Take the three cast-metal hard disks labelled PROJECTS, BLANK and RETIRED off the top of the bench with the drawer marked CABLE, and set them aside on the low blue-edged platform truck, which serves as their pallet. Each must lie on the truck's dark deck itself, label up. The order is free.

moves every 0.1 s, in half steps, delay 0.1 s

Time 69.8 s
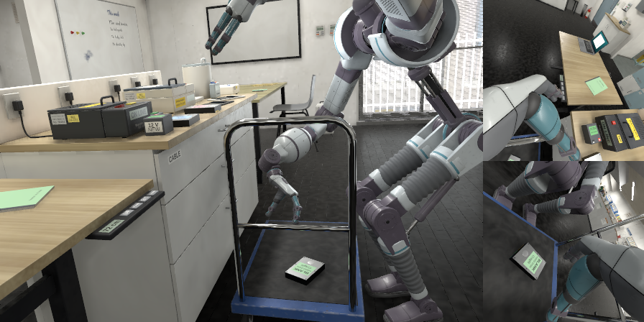C516 R527658603469588465575499434119t522487652i530625655m505630655e601579706 L483482532436564543519459589119t521514652i530370654m506370654e562455430

R448398542500508500500
R450396542498514499500t500499500e483454544
R452396540498520499500
R452396540500524500500
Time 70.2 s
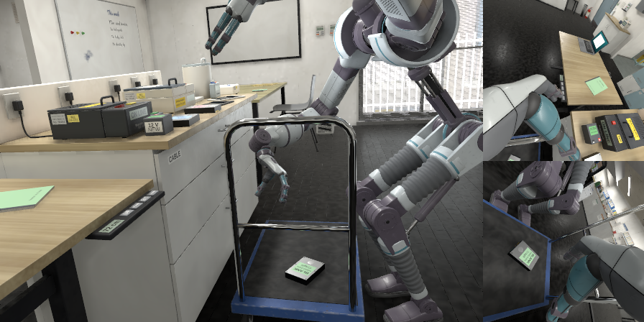C516 R517637612468589467570499429119t521487652i530625655m505630655e597571715 L483482532436564543519459589119t521514652i530370654m506370654e562455430

R456398538499526502500
R457394540499526502500
R459394538499526502500
R460392540500526500500
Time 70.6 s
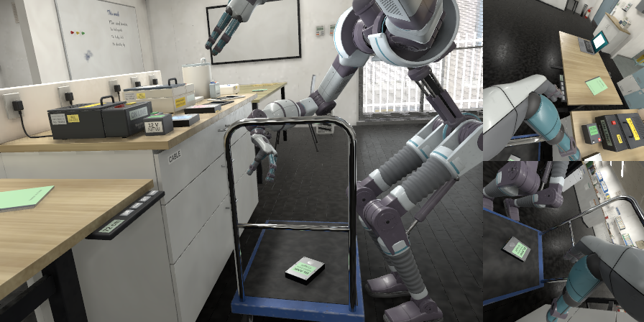C516 R508616620462588473556499417119t521486652i530625655m505630655e596561723 L483482532436564543519459589119t521514652i530370654m506370654e562455430

R463392537498524499500
R466390536497524500500
R468392536499526502500
R471390536499526502500
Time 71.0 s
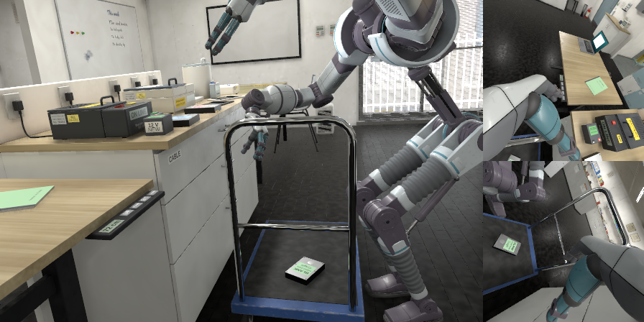C516 R500594628458588480540498409119t522486652i530625655m505630655e595552730 L483482532436564543519459589119t521514652i530370654m506370654e562455430

R475388534500524500500
R475388534500524500500
R473392537500526500500
R468398543499526502500
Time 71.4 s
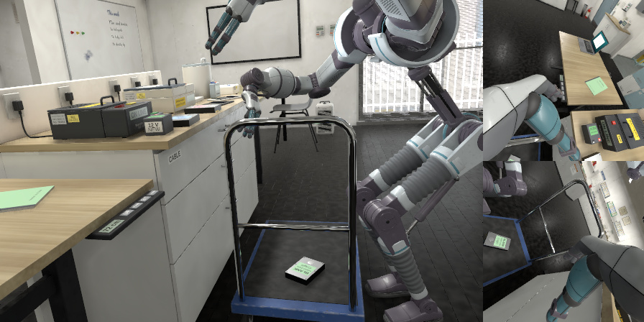C516 R495571635455588488523499403119t522486652i530625655m505630655e594541736 L483482532436564543519459589119t521514652i530370654m506370654e562455430

R458404551499526502500
R449410556500524500500
R439422564500524500500
R432432568500524500500
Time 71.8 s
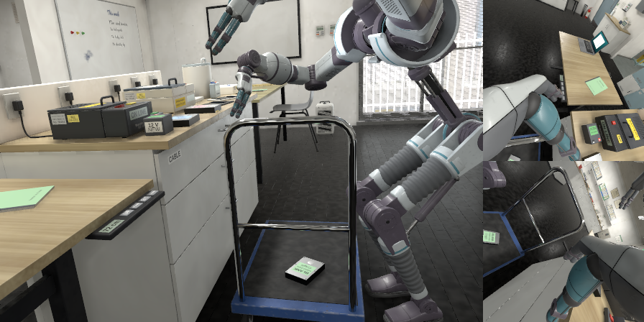C516 R486552646453588496506498400119t522486652i530625655m505630655e592531740 L483482532436564543519459589119t521514652i530370654m506370654e562455430

R427444572502526501500
R423452573502526501500
R419462575500526503500
R416470575499524502500
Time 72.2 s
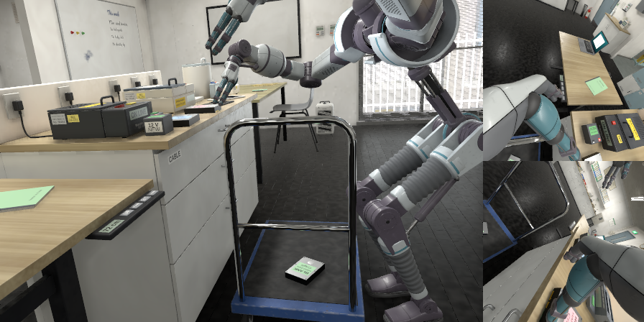C516 R471541661453588504488498401119t522486652i530625655m505630655e587528740 L483482532436564543519459589119t521514652i530370654m506370654e562455430

R416480575502520501500
R423486570502514501500
R439492555502508501500
R456496538
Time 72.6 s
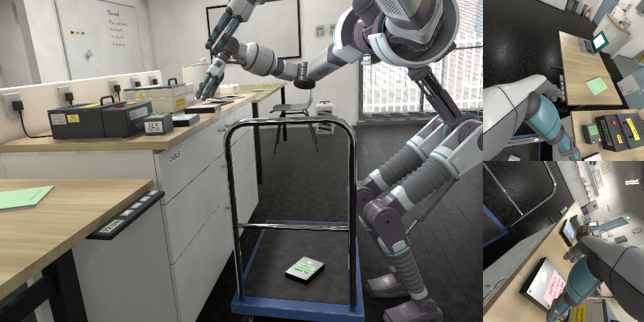C516 R455536676454588509476498403119t521486652i530625655m505630655e579528737 L483482532436564543519459589119t521514652i530370654m506370654e561455430

R479500518
R492502506
hold
hold
R496518489
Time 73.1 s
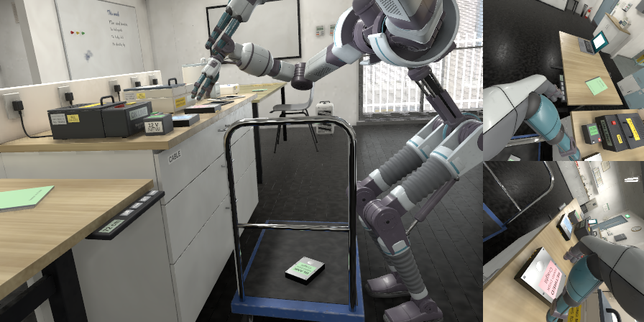C516 R451536680454588510475498403119t522486652i530625655m505630655e576528736 L483482532436564543519459589119t521514652i530370654m506370654e562455430

R493536483
R493554483
R498554493
R500548497
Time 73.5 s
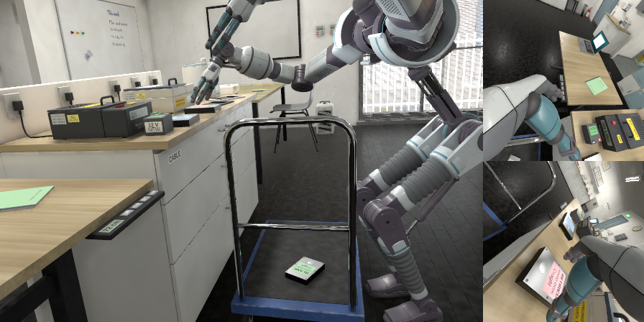C516 R450542678454588511475498403119t521486652i530625655m505630655e576531735 L483482532436564543519459589119t521514652i530370654m506370654e561455430

R500534500
R500518500
R500508500
hold
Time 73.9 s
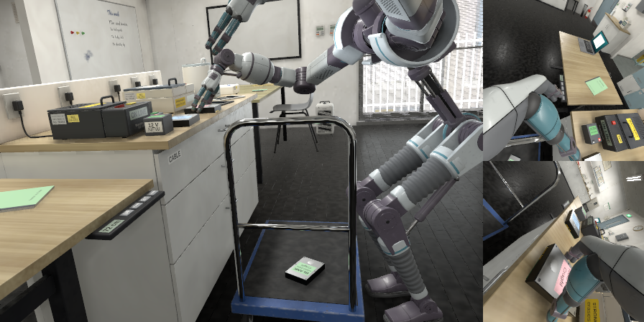C516 R450550677453588511475498403119t522486652i530625655m505630655e578534734 L483482532436564543519459589119t521514652i530370654m506370654e562455430

hold
Rt500506502i500501500m500499500
Rt500510502i500498500m500495500
Rt500512501i500494500m500492500
Rt500511500i500492500m500490500
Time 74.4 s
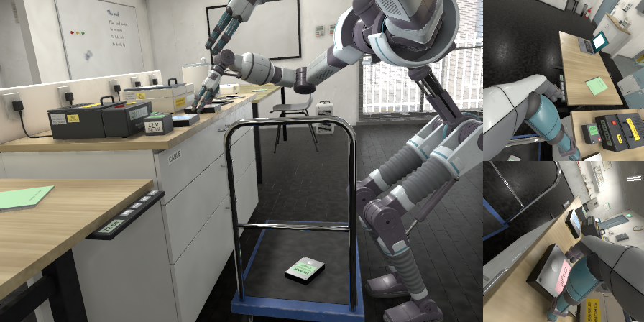C516 R450550677453588511475498403114t522491653i530624655m505628655e578534734 L483482532436564543519459589119t521514652i530370654m506370654e562455430

Rt500496500i500491500m500490500
Ri500503500m500490500
Rt500515501i500496501m500499500
Rt501535500i500487501m500499500
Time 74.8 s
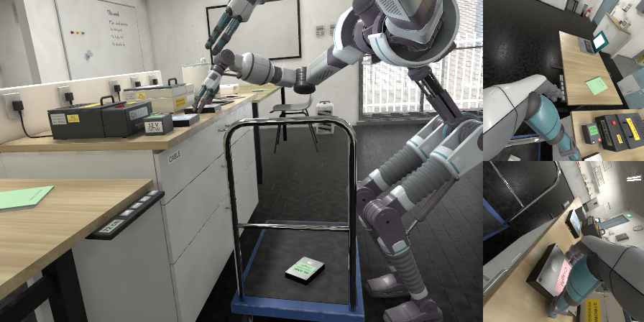C516 R450550677453588511475498403104t521492653i530617655m505616655e578534734 L483482532436564543519459589119t521514652i530370654m506370654e562455430

Rt501543498i499478501m501494500
Rt500535498i499477501m501488500
Ri499476501
Rm500487500
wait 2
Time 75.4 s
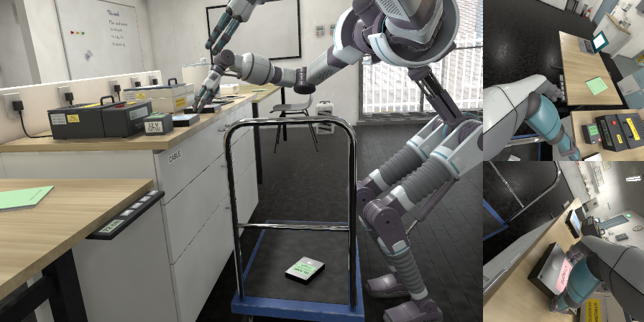C516 R449550677453588510475498403096t522501654i530617655m505618655e578534734 L483482532436564543519459589119t521514652i530370654m506370654e562455430

hold
hold
R501496498
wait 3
R500480500
R503462500
R512440492
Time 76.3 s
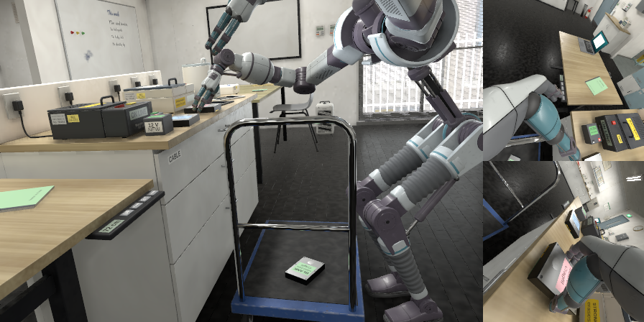C516 R449548677453588511475498403096t522501654i530617655m505618655e578534734 L483482532436564543519459589119t521514652i530370654m506370654e562455430

R530428481e501468514
R554436462e518466521
R576458449
R591482436
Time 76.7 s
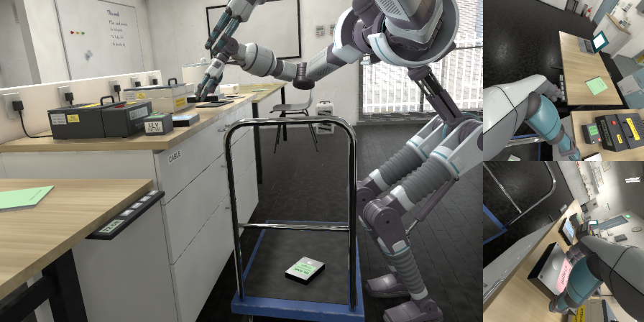C516 R457537672453588511475499403096t522501654i530617655m505618655e578528737 L483482532436564543519459589119t521514652i530370654m506370654e562455430

R595492434
R599506432
R598516434
R593534436
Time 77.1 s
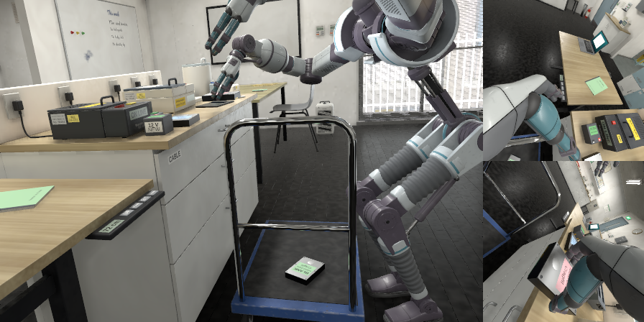C516 R476536659453588511475499403096t522501654i530617655m505618655e588523742 L483482532436564543519459589119t521514652i530370654m506370654e562455430

R587550440
R576570449
R565584459
R552598468
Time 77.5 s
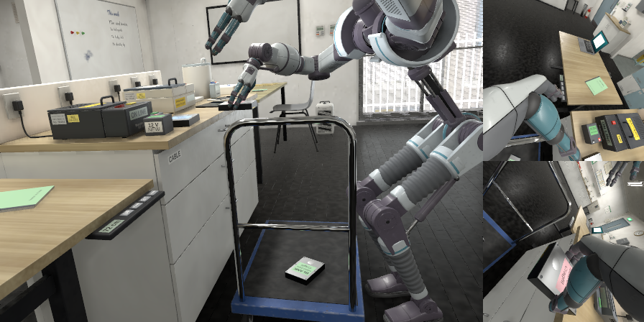C516 R493548647453588511475498403096t522501654i530617655m505618655e598520746 L483482532436564543519459589119t521514652i530370654m506370654e562455430

R542606476
R536610481
R536610483
R536608483
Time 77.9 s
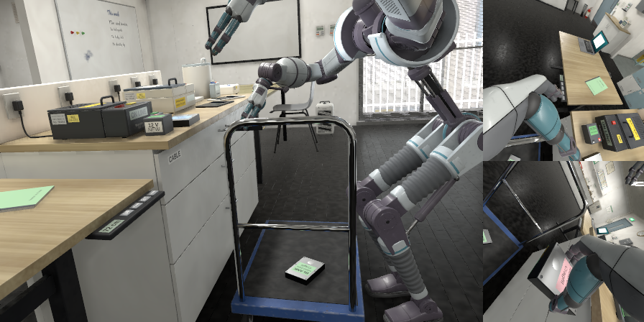C516 R501570642453588510475498403096t522501654i530617655m505618655e606525745 L483482532436564543519459589119t521514652i530370654m506370654e562455430

R537608485
R539608486
R542608486
R543608484
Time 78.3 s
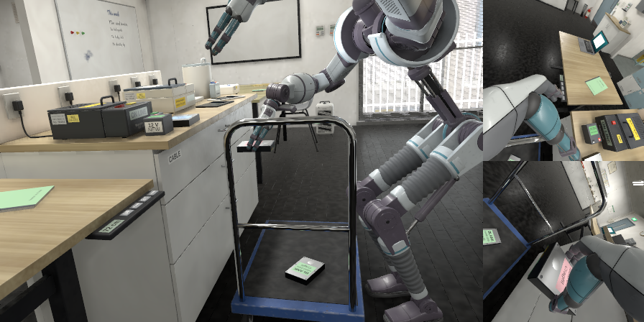C516 R508593639453588510475498403096t522501654i530617655m505618655e613534742 L483482532436564543519459589119t521514652i530370654m506370654e562455430

R544606486
R546606487
R547606488
R547606488
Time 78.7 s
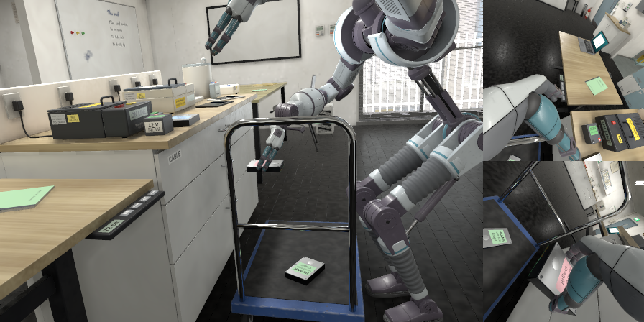C516 R517615636453588510476498403096t522501654i530617655m505618655e623545737 L483482532436564543519459589119t521514652i530370654m506370654e562455430

R547604488
R550604488
R552604489
R553604491t499534498i500477501e550544461
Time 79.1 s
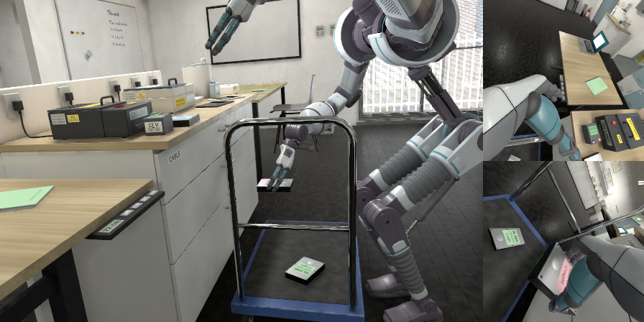C516 R527638634453588510476498403096t522501654i530617655m505618655e632554731 L483482532436564543519459589119t521514652i530370654m506370654e562455430

R552602489e547544459
R555602489e543540460
R555600489e536534462
R556602491e533532462
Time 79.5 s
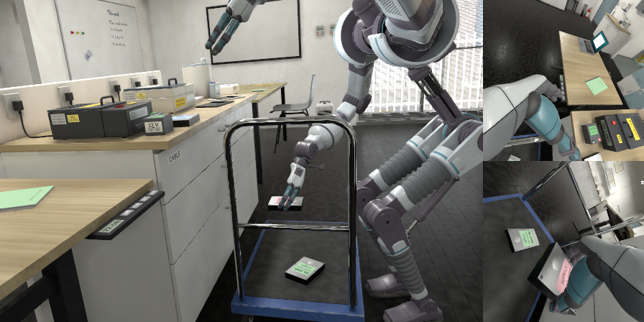C516 R537659632453588510476498403096t521501654i530617655m506618655e641563723 L483482532436564543519459589119t521514652i530370654m506370654e562455430

R556602491e529532461
R558602492501500498500e526532461
R558602492e521532460
R552602492e511532460
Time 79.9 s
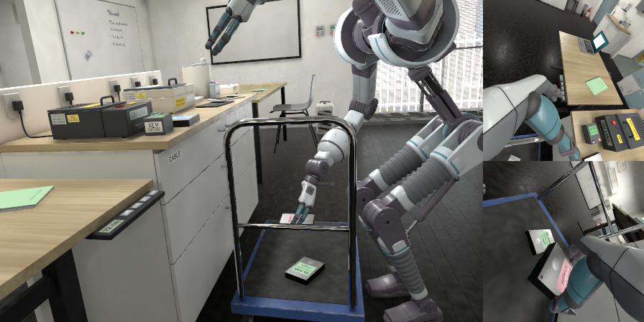C516 R550684630453588510476498403096t521501654i530617655m506618655e648571713 L483482532436564543519459589119t521514652i530370654m506370654e562455430

R543604493e500534460
R529600494e485536463
R518592497e474534469
R506566500e473526476
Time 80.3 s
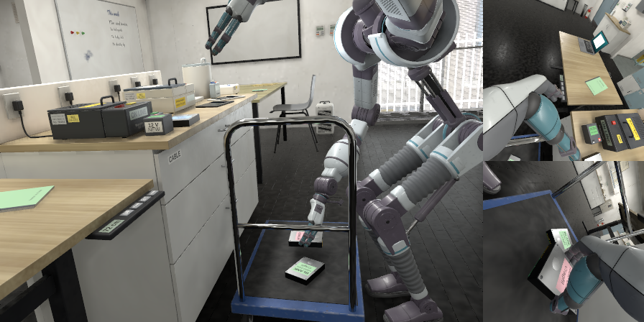C516 R556702629453588510476498403096t521501654i530617655m506618655e648577707 L483482532436564543519459589119t521514652i530370654m506370654e562455430

R504544498e479518484
R501526498t501534499m500489500e484512491
R501520498e487510494
R500510500e493506496
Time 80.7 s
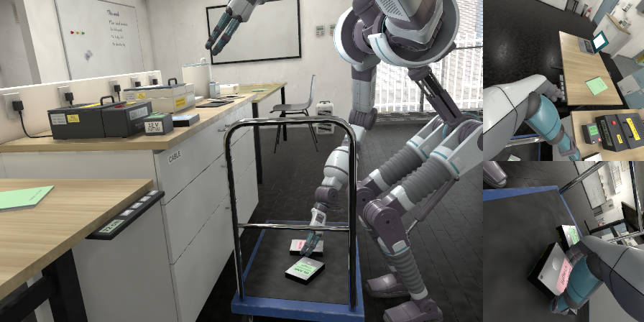C516 R557712629453588510476498403096t521501654i530617655m506618655e643581703 L483482532436564543519459589119t521514652i530370654m506370654e561455430

Re497502497
hold
hold
R499502502t501526500i500483501m500492500
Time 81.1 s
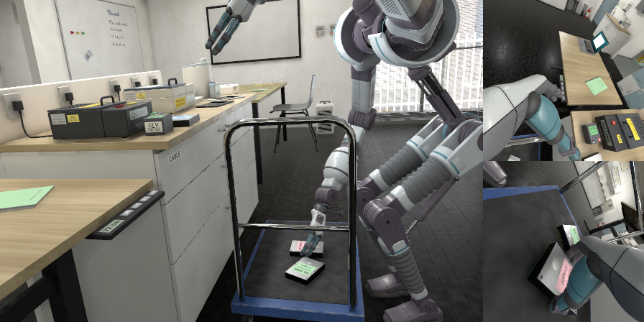C516 R557713629453588509476498403096t522501654i530617655m506618655e642581703 L483482532436564543519459589119t521514652i530370654m506370654e562455430

Rt500509501i500494501m500497500
R500500500t500499500i500501500m500501500
R502496501
R502482501i500501500m500501500
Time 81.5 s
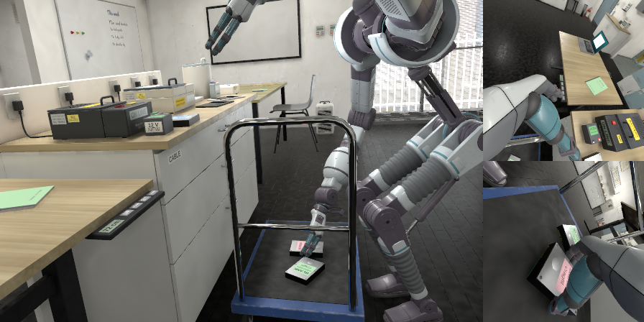C516 R557713629453588509476498403100t522498653i530618655m506618655e641581703 L483482532436564543519459589119t521514652i530370654m506370654e562455430

R499464502t499500500i500501500m500501500
R496438502t500498500i500503500m500503500
R492418503t500492500i500504501m500507500
R480402511t500490499i500509499m500509500
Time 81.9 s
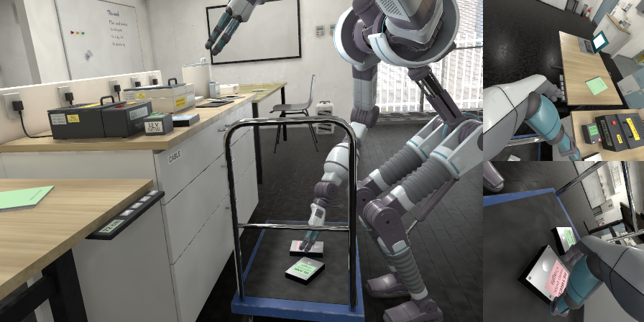C516 R556704629454588510476498403104t522497653i530621655m506621655e646579705 L483482532436564543519459589119t521514652i530370654m506370654e562455430

R464396517t500492499m500508500
R449394522t500496499
R442398524e491468537
R437400527e483468538
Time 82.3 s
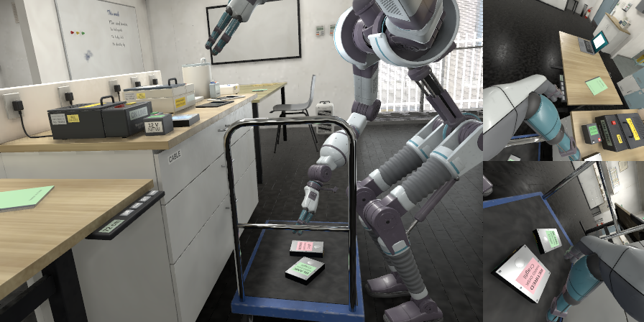C516 R549683632454588510476499403119t522487652i530629654m505630655e650571712 L483482532436564543519459589119t521514652i530370654m506370654e562455430

R438402525i500501500e474466541
R436400524e468464543
R439400524e465462544
R442398524e462458544
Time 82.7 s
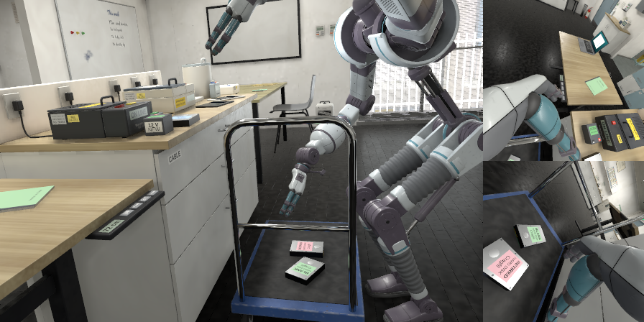C516 R536662638454588510476499403119t522486652i530629654m505630655e645564720 L483482532436564543519459589119t521514652i530370654m506370654e562455430

R443398522
R446398522
R446398522
R448396521498504499500
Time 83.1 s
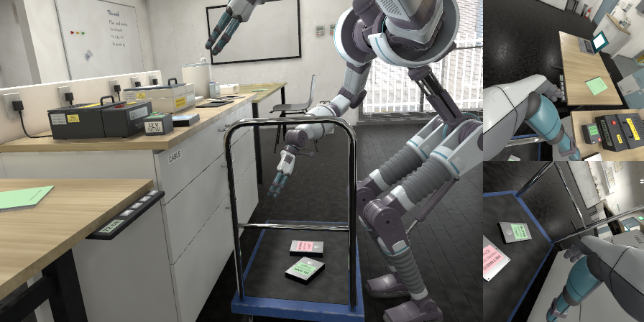C516 R525641642454588510476499403119t522486652i530630654m505630655e637555729 L483482532436564543519459589119t521514652i530370654m506370654e562455430

R449394519498508496500
R447392518497516492500e469476518
R449390516493522486500e468488509
R451390516492528482500e465498504
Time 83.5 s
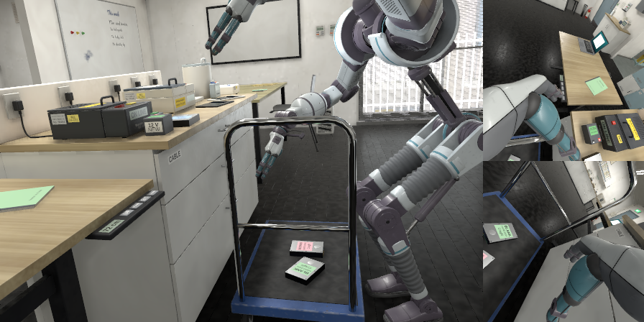C516 R515620646458590512468498405119t522486652i530630654m505630655e629547736 L483482532436564543519459589119t521514652i530370654m506370654e562455430

R454390516492532479500e459498504
R456390514489532480500e456498502
R457386513487532481500
R460388513486532483500
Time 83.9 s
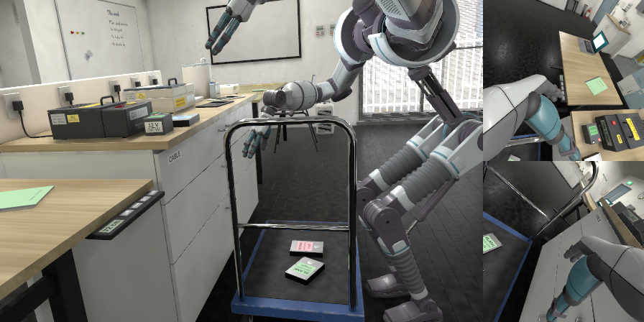C516 R506597649474596512448497414119t522486652i530630654m505630655e621546737 L483482532436564543519459589119t521514652i530370654m506370654e561455430

R461388514486534483500
R464388511483534483500
R467386511483532483500e445492500
R471384509483532486500
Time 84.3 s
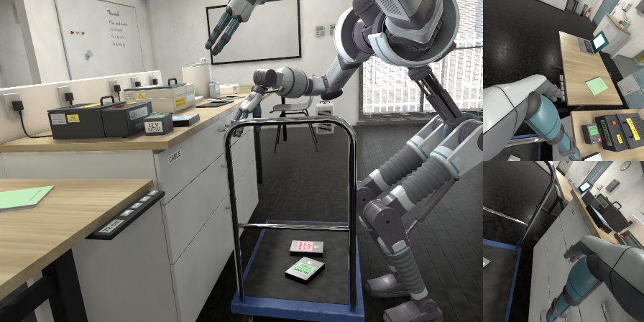C516 R499574652489599506429496430119t522486652i530630654m505630655e610544737 L483482532436564543519459589119t521514652i530370654m506370654e562455430

R471384509482532487500
R466388499481532489500
R458394490481532489500
R446412474481532489500e407510469
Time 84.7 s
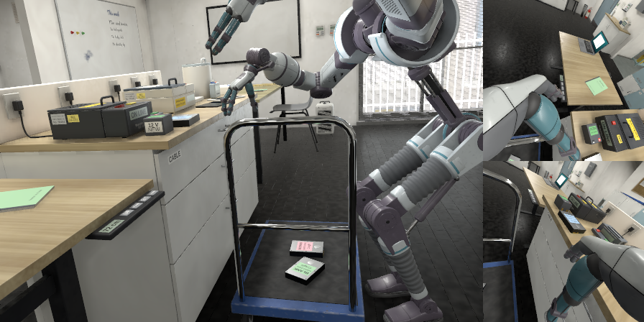C516 R492548652499600493413496451119t522486652i530630654m505630655e594541736 L483482532436564543519459589119t521514652i530370654m506370654e561455430

R435430462481530491500e399522454
R425450446480530493500e395532441
R418464436478532494500
R414482428478532494500
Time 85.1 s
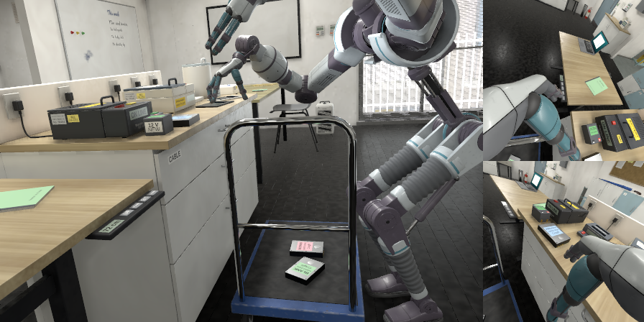C516 R480537643503598481405496469119t522486652i530630654m505630655e579545729 L483482532436564543519459589119t521514652i530370654m506370654e561455430

R413492424479532497500
R413498424477534499500
R413500424477534502500
R415502424477532502500
